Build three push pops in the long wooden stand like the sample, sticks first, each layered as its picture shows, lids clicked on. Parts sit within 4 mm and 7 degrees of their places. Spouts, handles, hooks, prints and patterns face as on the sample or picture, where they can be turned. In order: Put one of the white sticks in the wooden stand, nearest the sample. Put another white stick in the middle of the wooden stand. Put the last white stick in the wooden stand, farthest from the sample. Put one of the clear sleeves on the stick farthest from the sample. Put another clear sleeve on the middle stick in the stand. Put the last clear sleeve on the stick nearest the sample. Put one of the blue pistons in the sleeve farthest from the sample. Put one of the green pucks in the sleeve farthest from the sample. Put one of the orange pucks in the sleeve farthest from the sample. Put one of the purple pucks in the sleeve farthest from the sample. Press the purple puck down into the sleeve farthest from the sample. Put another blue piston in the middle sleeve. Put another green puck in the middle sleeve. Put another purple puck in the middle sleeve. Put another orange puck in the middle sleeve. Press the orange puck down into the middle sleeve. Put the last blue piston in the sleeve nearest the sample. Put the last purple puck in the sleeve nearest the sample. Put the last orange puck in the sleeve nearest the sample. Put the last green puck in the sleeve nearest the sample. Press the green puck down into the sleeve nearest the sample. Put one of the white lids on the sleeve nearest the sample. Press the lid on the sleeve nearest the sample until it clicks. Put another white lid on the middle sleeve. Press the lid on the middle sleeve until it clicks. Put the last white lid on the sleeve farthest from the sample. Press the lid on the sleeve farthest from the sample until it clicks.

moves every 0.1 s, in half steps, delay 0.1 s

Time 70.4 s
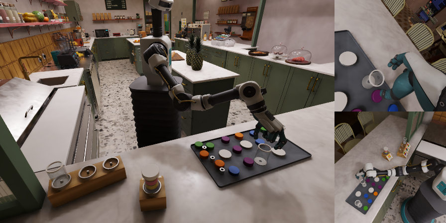C529 R601612388500600500568500427064t515507624i524586626m506586625r490540566l479539559e521593446

hold
hold
R501514504
R504532505
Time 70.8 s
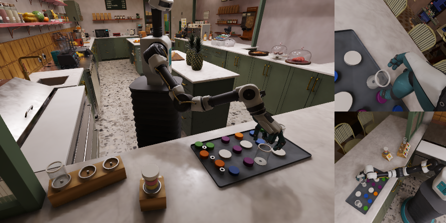C529 R603615389500600500569500428064t515507624i524586626m506586625r490540566l479539559e522595447

R502540506
R500532503
R500518503
hold
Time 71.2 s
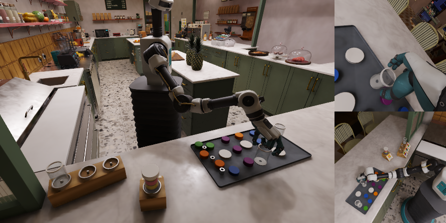C529 R603623390500600500569500428064t515507624i524586626m506586625r490540566l479539559e521597449

hold
hold
Rt500505500i500496500m500495500
hold
Ri500496500m500495500
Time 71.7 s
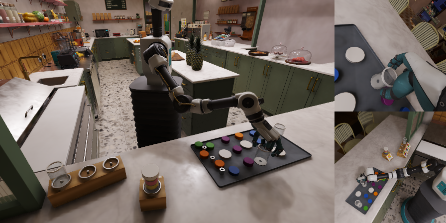C529 R603624390500600500569500428059t515510625i524584626m506584625r490540566l479539559e521597450

Rt500504500i500495500m500495500
Rt500504500i500495500m500495500
Rt500504500i500495500m500495500
Rt500504500i500495500m500495500
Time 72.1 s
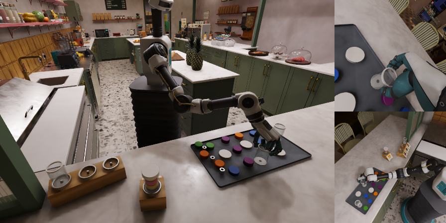C529 R603624390500600500569500428049t515515624i524578626m506578625r490540566l479539559e521597450

Rt500499500i500494500m501500500
Rt500501500i500499500m500499500
Rt500508499i499498499m500497499r500500499
Rt501514498i499496499m500494498r500500497l500500497
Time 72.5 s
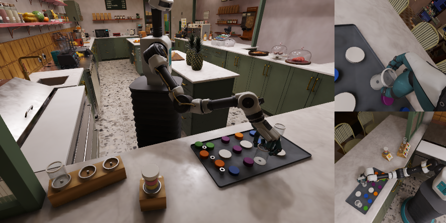C529 R604624390500600500569500428047t515514625i524576626m506576626r490540566l479539559e521597450

Rt501516498i499493499m500493498
R497484503t501514498r500500497
R497464503t501515498i499492499m500492498r500500497l501501498
R494438500r500500497l501501498
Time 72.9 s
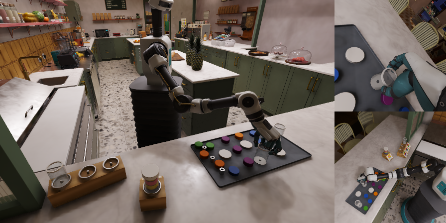C529 R603622390500600500569500427044t515516624i524575625m506575625r490540562l479540556e521597449

R489418496r500500497l501501498
R481406493r500500497l500500498
R474402488
R468404485r500501498l500500498
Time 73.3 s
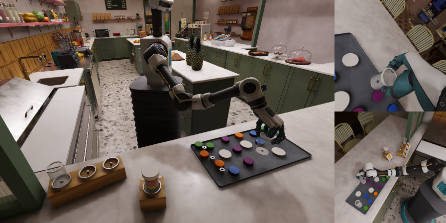C529 R601606388500600500569500427044t515516624i524575625m506575625r490540559l479541553e522592445

R466404482
R466410482
R463418482r499501499l500501499
R466434485
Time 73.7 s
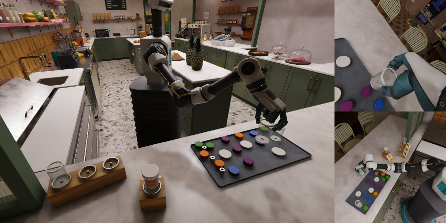C529 R594587384500600500569500427044t515516624i524575625m506575625r490541557l479541552e521584439

R471458485
R481476490r500502499
hold
hold
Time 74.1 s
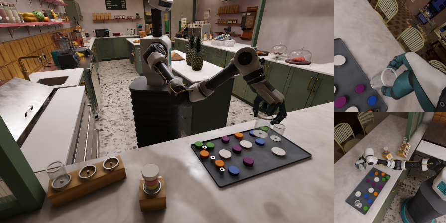C529 R589579381500600500569500427044t515516624i524575625m506575625r490542556l478542551e519579434

hold
R498496504 B500500498
B500500490
B500500480
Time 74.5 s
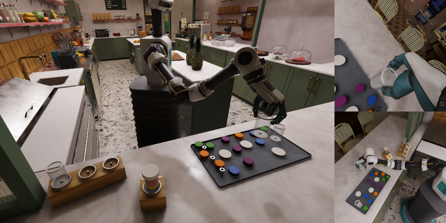C529 R588579380500600500569500427044t515516624i524575625m506575625r490543556l478542551e519579434

B500500469
B500500459
B500500450
B500500441
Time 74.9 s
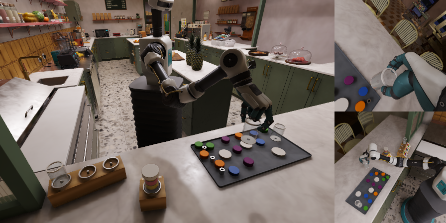C529 R570579371500600500561500420044t515516624i524575625m506575625r490543556l478542551e509579432

B500500435
B500500428
B500500426
B500500422
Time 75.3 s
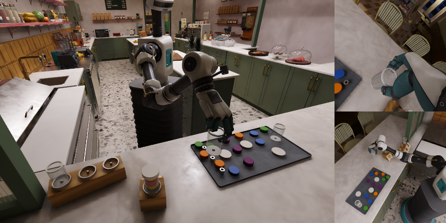C529 R533579358500600500543500410044t515516624i524575625m506575625r490543556l478542551e486579430

B500500421
B500500421
B500500423
B500500425
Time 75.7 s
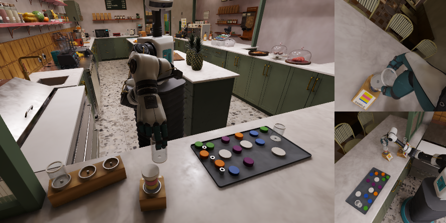C529 R488579352500600500520500402044t515516624i524575625m506575625r490543556l478542551e459579433

B500500431
B500500437
B500500445
R501496504498500501500 B500500452
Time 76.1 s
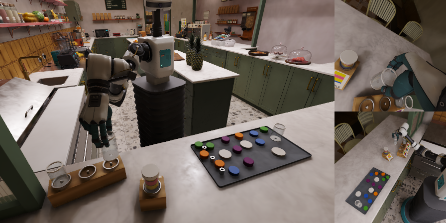C529 R448579356500600500500500400044t515516624i524575625m506575625r490543556l478542551e436579442

B500500462
B500500471
B500500483
B500500493
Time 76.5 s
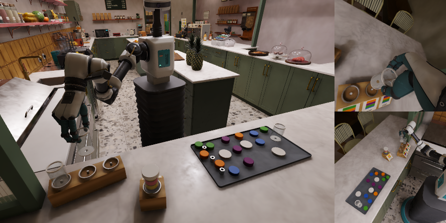C529 R430579361500600500490500400044t515516624i524575625m506575625r490543556l478542551e424579449

hold
hold
Rt500515498
hold
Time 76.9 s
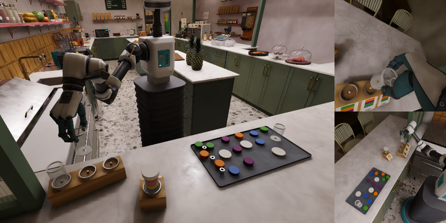C529 R427579362500600500489500401044t515516624i524575625m506575625r490543556l478542551e423579450

hold
R495520507
R491546508
R484572509500502500500
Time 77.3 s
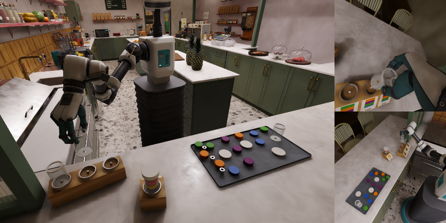C529 R427583362499600500489500401044t514516624i524575625m506575625r490543556l478542551e421580451

R482584510
R484576512
R489552509
R497526505
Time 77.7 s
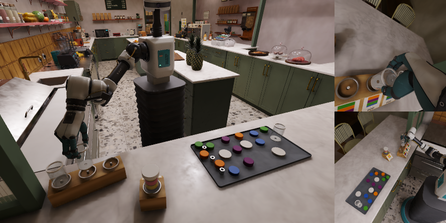C529 R423599364499600500488500401044t514516624i524575625m506575625r490543556l478542551e413586459

hold
hold
hold
R498506501
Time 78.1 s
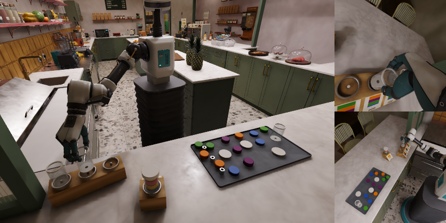C529 R423602364500600500488500401044t514516624i524575625m506575625r490543556l478542551e411587460

R498518501
R500522500
R501518502
R501516502
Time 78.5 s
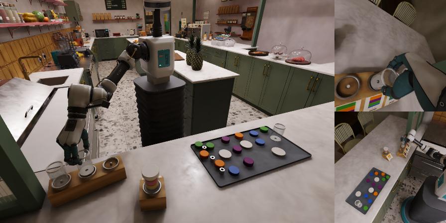C529 R422606363500600500488500401044t514516624i524575625m506575625r490543556l478542551e411588461

R500516503
hold
R501500504
hold
